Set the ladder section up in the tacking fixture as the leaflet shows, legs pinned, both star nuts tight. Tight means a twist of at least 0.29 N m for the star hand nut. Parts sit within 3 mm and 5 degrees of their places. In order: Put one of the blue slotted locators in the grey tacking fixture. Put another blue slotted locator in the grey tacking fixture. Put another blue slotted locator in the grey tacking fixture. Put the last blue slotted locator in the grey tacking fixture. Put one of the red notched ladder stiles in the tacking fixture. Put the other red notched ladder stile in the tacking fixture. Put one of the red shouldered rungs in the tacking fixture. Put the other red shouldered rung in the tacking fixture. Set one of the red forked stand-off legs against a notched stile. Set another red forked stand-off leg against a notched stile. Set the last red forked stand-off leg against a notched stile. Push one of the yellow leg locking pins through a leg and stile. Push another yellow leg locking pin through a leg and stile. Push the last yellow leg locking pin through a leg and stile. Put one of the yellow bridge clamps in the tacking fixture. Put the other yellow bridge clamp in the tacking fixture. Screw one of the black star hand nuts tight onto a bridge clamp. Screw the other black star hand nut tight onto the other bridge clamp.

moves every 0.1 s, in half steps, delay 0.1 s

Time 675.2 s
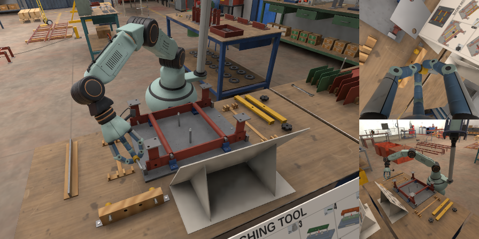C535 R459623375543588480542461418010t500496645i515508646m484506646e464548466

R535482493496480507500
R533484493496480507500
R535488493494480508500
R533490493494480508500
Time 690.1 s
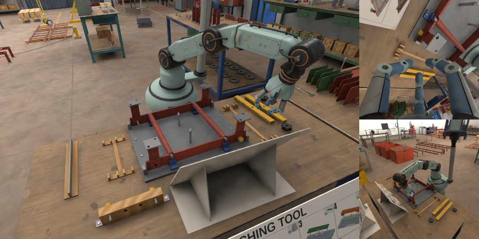C535 R580612424484593534459462583031t500477646i521512647m480512647e538559472

R500500500 B499497500
B499493500
B498487500
B497482500
B495478500
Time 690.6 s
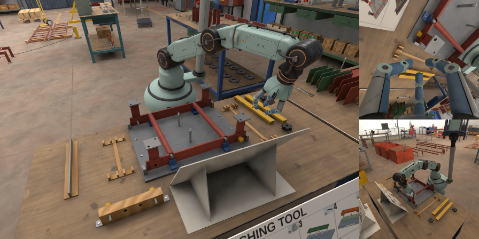C535 R577612424484593534460462583031t500477646i521512647m480512647e535559471

B495474500
B494470500
B494468500
B494466500
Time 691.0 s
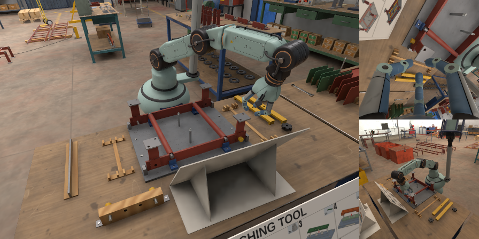C535 R566612422484593534460462583031t500477646i521512647m480512647e524559470

B493465501
B493464501
B493464500
B493466500
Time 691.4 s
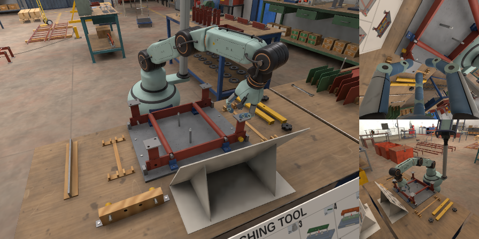C535 R548612419484593534459462583031t500477646i521512647m480512647e504559466

B494468500
R502500501 B494470500
B495474500
B496477500
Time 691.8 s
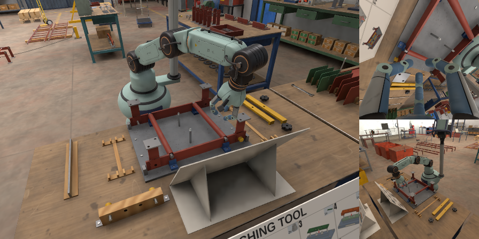C535 R536612416484593534459462583031t500477646i521512647m480512647e493559464

B497481500
B497486500
B498491500
hold
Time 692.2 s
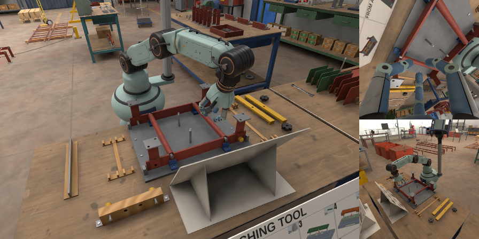C535 R526612415484593534459462583031t500477646i521512647m480512647e484559463

hold
hold
hold
hold
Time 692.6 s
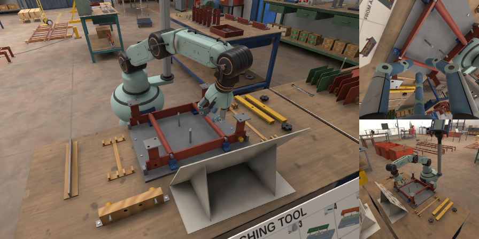C535 R527612415484593534459462583031t500477646i521512647m480512647e484559463

R477500490498504499500
R454500475495510497500
R430498461491518496500
R416498448486526495500
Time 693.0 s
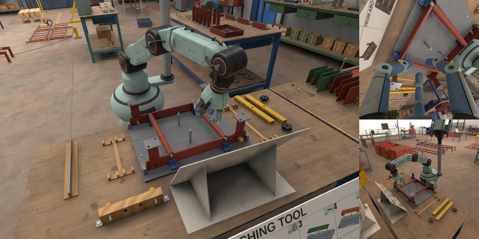C535 R520612411487594533464465586031t500477646i521512647m480512647e477552462

R410498441485532491500
R409498439485536490500
R412498443485538490500
R420498447485536490500
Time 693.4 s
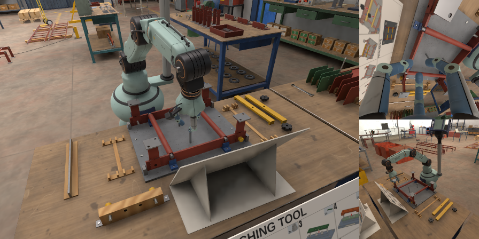C535 R503612400499597525482475595031t500477646i521512647m480512647e466544462

R440500460490530492500
R460500473493520496500
R475500482495514495500
R480500487497510497500
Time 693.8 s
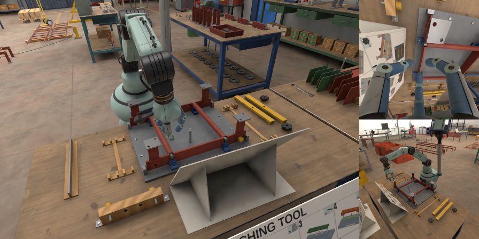C535 R488612390510598516504483599031t500477646i521512647m480512647e456539462

R470502479497516495500
R456506468494524491500
R443510463493528489500
R438514461493530487500
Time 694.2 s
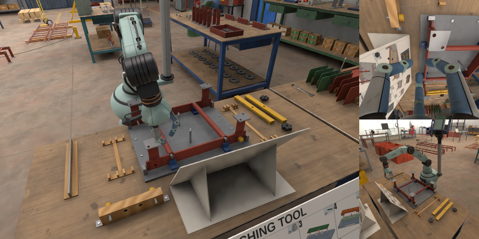C535 R482613385516598512515486598031t500477646i521512647m480512647e452539462

R445518465494528487500
R457520470497524490500
R462528473497522490500
R464536474496520491500
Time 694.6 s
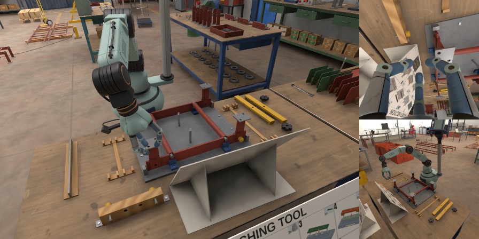C535 R470616377526596504534487593031t500477646i521512647m480512647e444539460

R471536483497518490500
R480534489498516492500
R488542493498516492500
R493552496497516490500
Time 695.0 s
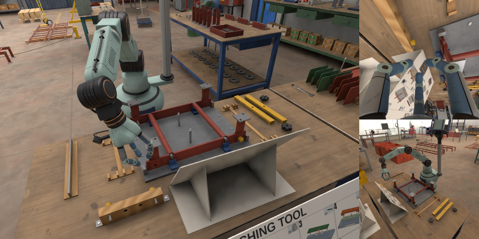C535 R464624373533594498546486588031t500477646i521512647m480512647e440541458

R495568497499520488500
R498582501499522488500
R500576500499518490500
R501562502500514492500
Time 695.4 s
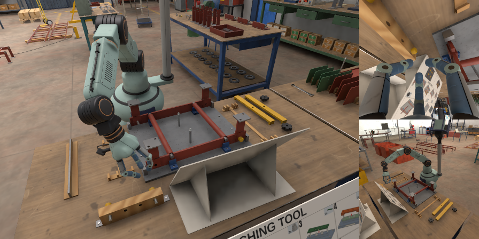C535 R463639372540591492557482580031t500477646i521512647m480512647e438543456

R502546501
R504530499499504498500
R506514498
R502504499
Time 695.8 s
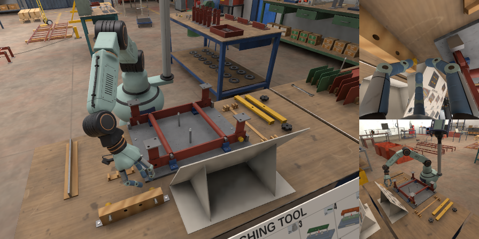C535 R464649372543590489562479576031t500477646i521512647m480512647e438547453

hold
hold
R511514493
R520530489498500501500
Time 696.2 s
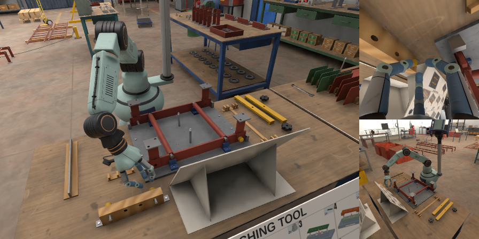C535 R464650372543590489562479576031t500477646i521512647m480512647e438548453

R522536488
R517530493
R510520497
hold
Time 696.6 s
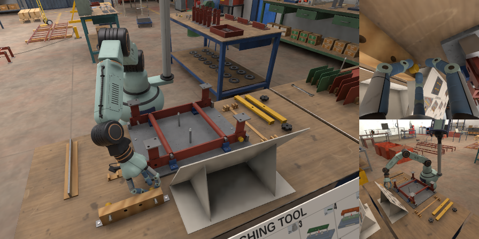C535 R468657370543590489562480576031t500477646i521512647m480512647e440552450

hold
hold
Rt500504501i495497500m505497500
R499500498499500498500
Rt500504501i495497500m505497500
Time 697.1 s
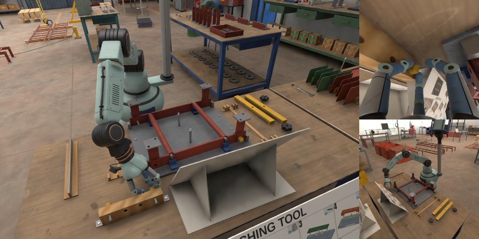C535 R469657369543589488562480576027t500479647i519511647m482511647e440553450

R501500498t500500499i495497500
R501500498i495497499m500499499
R501500498i495497499
Ri495497500
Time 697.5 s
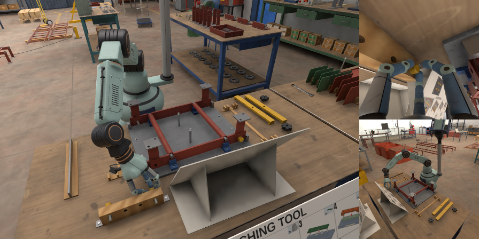C535 R469657369544589488562480576021t500480646i513507647m484510647e440553449

Ri496498500
Ri496498500
Ri495498500
Ri495498500
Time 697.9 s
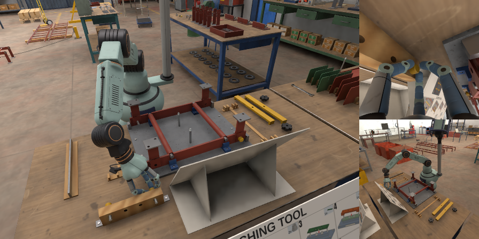C535 R469657369544589488562480576017t500480646i509505647m483510647e440553449

Ri495498500
Rt500504499i495497496m506496497
Rt500509497i490494492m512493494
Rt500512495i487492489m517490491
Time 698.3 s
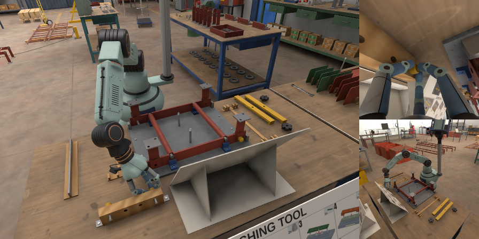C535 R469657369544589488562480576012t500480646i503502645m484510646e440553449

Ri490494492m515490492
hold
Rt500511495i491495494
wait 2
R493500520
R486500541
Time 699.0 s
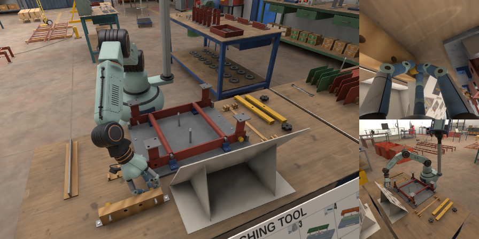C535 R469657369544589488562480576009t500482646i502501644m486509646e440553449

R482498548t500508496i497498498m508492495
R482498548i496497497m508491494
R486496535t500510495i495497496m510490493
R493486519t500511494i493496495m512489492
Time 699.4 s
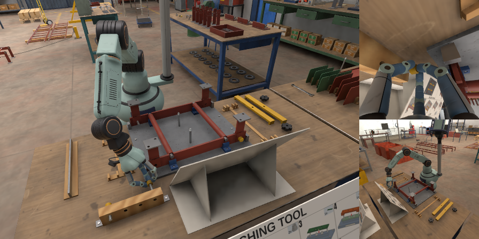C535 R465657378544589488562480576010t500481646i502501644m486509646e438546454

R496460507t500510496i495497497m510490494
R499432502t500509496i497498498m508491495
R500410500t500510496i495497497m510490494
R501398498t500512495i494496496m512489493
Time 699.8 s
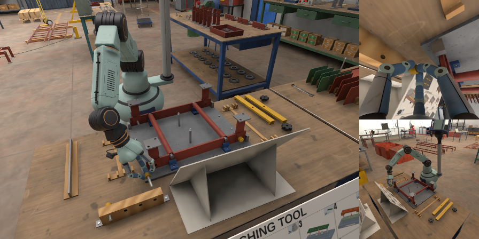C535 R464649381544589488562480576009t500481646i502501644m486509646e438540458

R505394495t500512494i493496495m512488492
R508400490502504501500
R510424485511518501500t500512494i493496496
R512454482521534501500
